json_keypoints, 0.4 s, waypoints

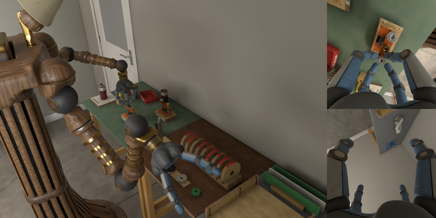R 369 -833 431, 37 -73 -57, 39 -44 81, 195, tips 0 -110 179, 109 0 179, 0 109 179, -109 0 179. L 544 365 137, 0 1 -100, -29 -96 -1, 33, tips 0 26 179, 26 0 179, 0 -26 179, -26 0 179. Base. Camera 14 -1404 1131, 36 78 -51, 89 -46 -7
{"right": {"points": [325.5, -744.4, 499.5, 327.3, -785.4, 343.5, 411.4, -879.6, 518.1], "thumb": [0.0, -109.6, 178.9], "index": [109.4, 0.0, 179.0], "middle": [0.0, 109.4, 179.0], "ring": [-109.4, 0.0, 179.0]}, "left": {"points": [544.3, 363.7, 257.0, 536.7, 339.4, 136.8, 551.9, 389.9, 137.2], "thumb": [0.0, 26.1, 179.0], "index": [26.0, -0.5, 179.0], "middle": [0.2, -26.3, 178.7], "ring": [-26.4, -0.3, 179.0]}, "base": [0.0, 0.0, 0.000]}

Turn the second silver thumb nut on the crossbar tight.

{"right": {"points": [325.7, -744.2, 499.5, 327.6, -785.3, 343.6, 411.5, -879.4, 518.2]}, "left": {"points": [544.1, 364.0, 254.2, 550.8, 338.8, 134.1, 537.3, 389.8, 134.3], "thumb": [0.0, 25.3, 178.0], "index": [24.7, -0.5, 178.2], "middle": [0.2, -26.4, 178.7], "ring": [-25.1, -0.3, 178.1]}, "base": [-0.3, 0.6, 0.000]}
